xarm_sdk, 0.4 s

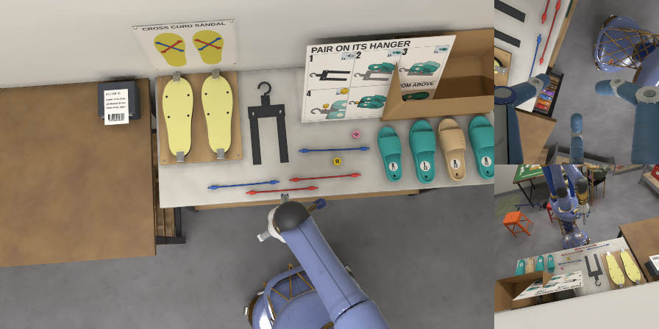R 428 26 1037, -1 -1 -100, -93 38 1, 64, tips 0 -49 147, 31 18 138, -31 18 138. Base. Camera 421 124 2160, 16 -6 -98, -37 -93 -1
arm.set_servo_cartesian([427.5, 26.1, 1037.3, 179.7, -0.8, -112.3])
arm.set_gripper_position(383)
arm.move_thumb(0.0, -48.6, 146.8)
arm.move_index(31.0, 17.8, 138.0)
arm.move_middle(-31.0, 17.8, 138.0)
base.move(0.0, 0.0, 0.0)

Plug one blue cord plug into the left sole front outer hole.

arm.set_servo_cartesian([430.5, 40.1, 1037.4, 179.7, -0.3, -107.3])
arm.set_gripper_position(232)
arm.move_thumb(0.0, -28.9, 133.0)
arm.move_index(21.2, 11.6, 133.0)
arm.move_middle(-21.2, 11.6, 133.0)
